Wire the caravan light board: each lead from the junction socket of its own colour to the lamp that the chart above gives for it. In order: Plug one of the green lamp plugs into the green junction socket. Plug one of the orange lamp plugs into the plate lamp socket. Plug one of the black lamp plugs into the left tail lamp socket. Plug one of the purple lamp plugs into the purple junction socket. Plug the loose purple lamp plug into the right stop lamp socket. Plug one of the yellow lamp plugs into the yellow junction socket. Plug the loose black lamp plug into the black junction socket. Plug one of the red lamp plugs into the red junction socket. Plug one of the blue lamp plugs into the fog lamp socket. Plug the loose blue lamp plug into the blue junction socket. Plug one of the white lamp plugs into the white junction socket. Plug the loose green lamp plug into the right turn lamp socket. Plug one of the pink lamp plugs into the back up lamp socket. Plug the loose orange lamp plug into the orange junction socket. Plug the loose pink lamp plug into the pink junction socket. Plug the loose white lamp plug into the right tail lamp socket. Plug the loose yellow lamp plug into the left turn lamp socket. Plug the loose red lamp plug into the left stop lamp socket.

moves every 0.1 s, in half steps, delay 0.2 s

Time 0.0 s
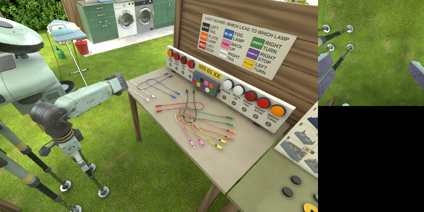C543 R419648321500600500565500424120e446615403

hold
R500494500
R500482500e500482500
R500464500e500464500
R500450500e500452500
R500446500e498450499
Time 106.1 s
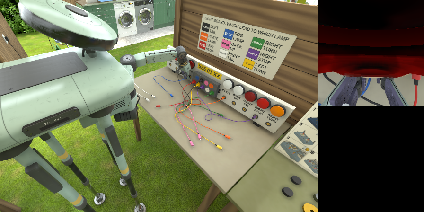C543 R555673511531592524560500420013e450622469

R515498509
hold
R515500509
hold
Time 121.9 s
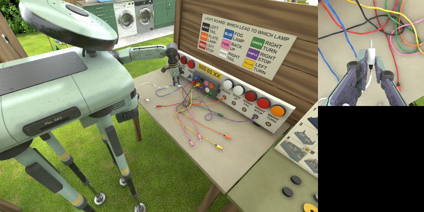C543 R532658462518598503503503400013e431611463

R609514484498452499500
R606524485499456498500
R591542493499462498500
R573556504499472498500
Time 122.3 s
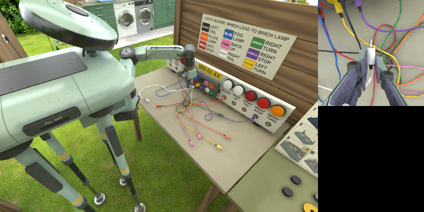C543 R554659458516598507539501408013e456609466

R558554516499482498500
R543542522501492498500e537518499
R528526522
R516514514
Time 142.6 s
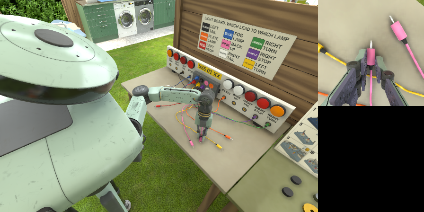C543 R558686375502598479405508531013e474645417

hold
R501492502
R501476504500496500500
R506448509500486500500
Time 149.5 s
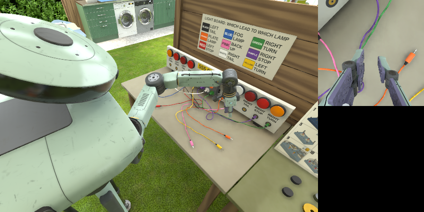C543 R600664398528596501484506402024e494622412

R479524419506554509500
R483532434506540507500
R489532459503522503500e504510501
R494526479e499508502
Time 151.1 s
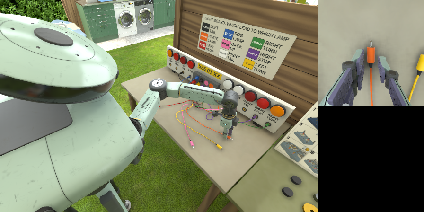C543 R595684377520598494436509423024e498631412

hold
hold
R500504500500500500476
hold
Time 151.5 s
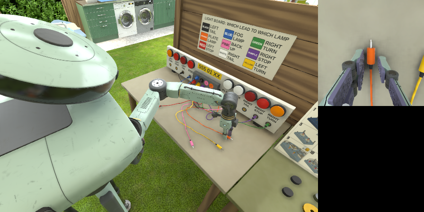C543 R595686377520598494436509423024e498631412

hold
hold
hold
hold
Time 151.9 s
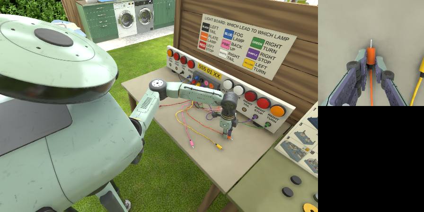C543 R595686377520598494436509423013e498631412

hold
hold
R500490500
R499474502
R496448509500494500500
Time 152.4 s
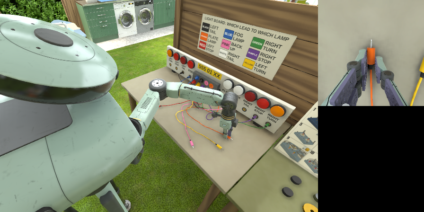C543 R595686377520598495436509423013e498631412

R493428520500486500500
R486418543498476501500e480456501
R480420565499464502500e469452502
R474438583497454503500e462460504
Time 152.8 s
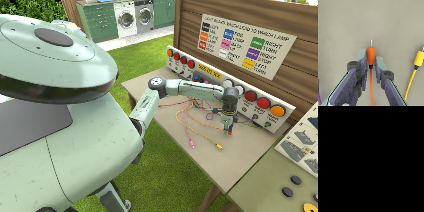C543 R594676379521598495440509421013e497627412

R470458592496448501500e456472505
R468472601496444501500
R467480606496442501500
R468486601498442501500e468488504
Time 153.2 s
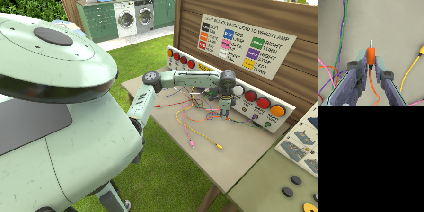C543 R589663395520598499466506406013e489619412

R468488601498442501500e471484501
R467488606498442501500e475484500
R467490604496444501500e484490500
R471488603498448501500e489492499
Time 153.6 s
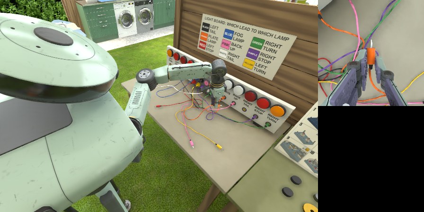C543 R583660414519598504503504400013e482616413

R473490604499452498500e496494499
R482496604499458498500e508498498
R490502596499468498500
R507510575500482500500
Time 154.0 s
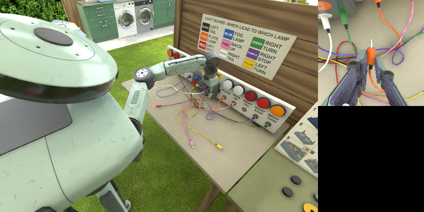C543 R576657438516598509545501411013e480615413

R518514553502492499500
R521514532
R517510516502500499500
R511506503
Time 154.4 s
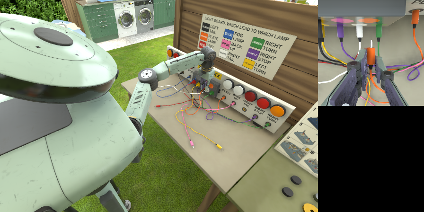C543 R576658454515598510559499419013e486617413

hold
R502500499
hold
hold
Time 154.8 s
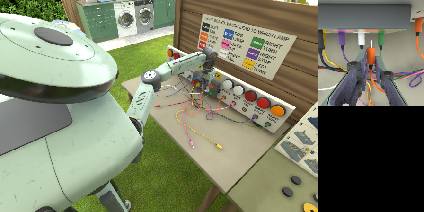C543 R579660457515598511559500419013e489618412

R505500503
R510500508498498501500
R513500509
R513500509
R513500509
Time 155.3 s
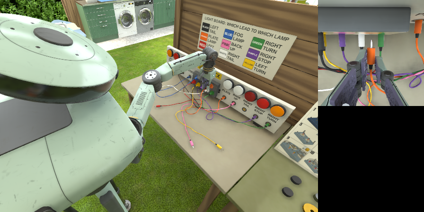C543 R580660458515598511559500419013e491618412

R515500511
R517500510
R518500512502500499500
R520500511
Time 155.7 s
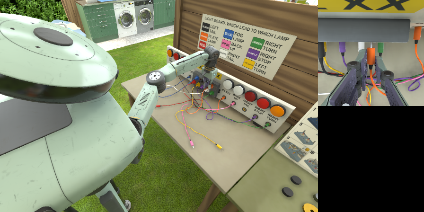C543 R582660460515598510560499420013e496618410

R520500513
R519502510
R515500509
hold
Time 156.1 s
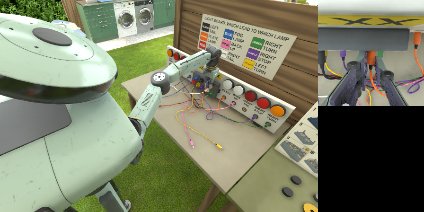C543 R584660461514599510560500420013e502619408

R515500509
hold
hold
R505500503501500498500
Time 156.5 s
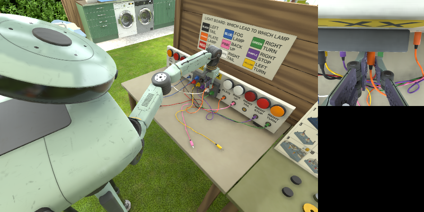C543 R584660461513599509560500420013e503619408

R498500501500500500500
R496500499
R498500499500500500511
hold
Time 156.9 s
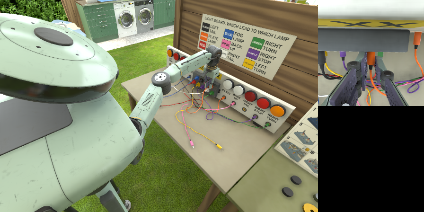C543 R585660461513599509560500420013e502619408

hold
hold
hold
hold
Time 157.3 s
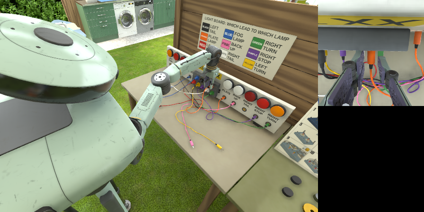C543 R584660461513599509560500420024e502619408

R495484495e489484499
R486470485500502500500
R470460456500512500500
R458462424500524500500
R449472398502540499500e394482521
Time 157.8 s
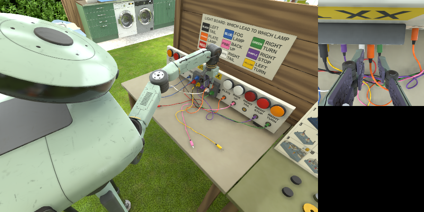C543 R583657460513599509560500420024e500616409

R446484386502554501500e399490516
R447496382501566502500e410500511
R449500385500572500500e426510509
R453502390500574500500e436516506
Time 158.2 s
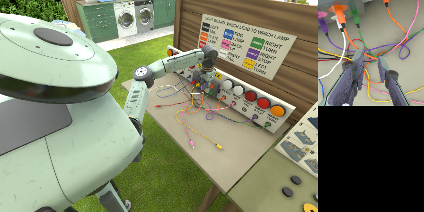C543 R573651441515599508537502407024e479613413

R453502390500576500500e448520505
R453502392500578500500e456526505
R456502394502578499500e462524504
R456502394499578498500e472526503
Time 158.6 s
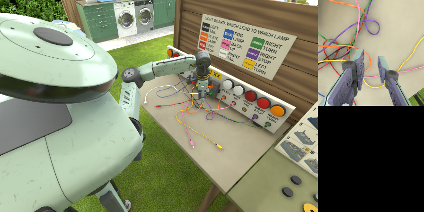C543 R563651417518598502485504401024e465615414

R455504392499578498500e479534506
R452512388499578498500e485538506
R452522388499576498500e495538505
R456544396499570498500e498550507
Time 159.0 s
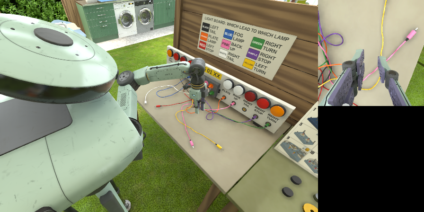C543 R553652395518598494436507424024e458621415

R464564408498562499500e498554507
R474574430498548499500e503560505
R482568455498532499500e501550502
R492552475498518501500
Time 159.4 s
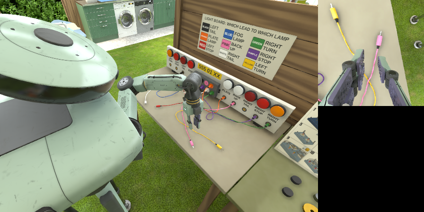C543 R543662372514598486406509468024e457630416

R497534490498508501500
R501514498
hold
R500500500
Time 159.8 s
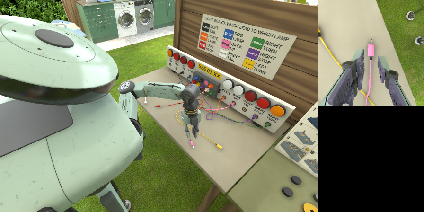C543 R542672368512598483403509479024e457638416

hold
R500504500
R502518499
R502536501500502500500
R504548501
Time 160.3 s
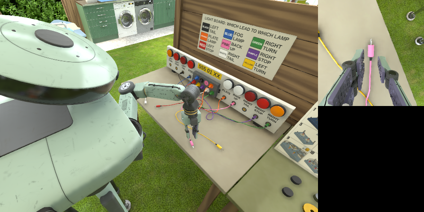C543 R542673368513598483403509479024e457638416

R504552501
R504542499
R502534501
R502518501e496504499
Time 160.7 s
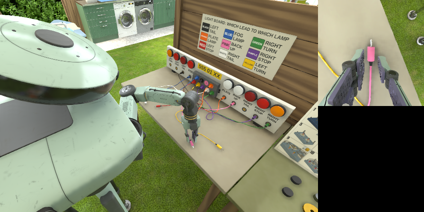C543 R543683368512598483403509479024e456644416

R500508500
R500504500
hold
R502504499500500500476
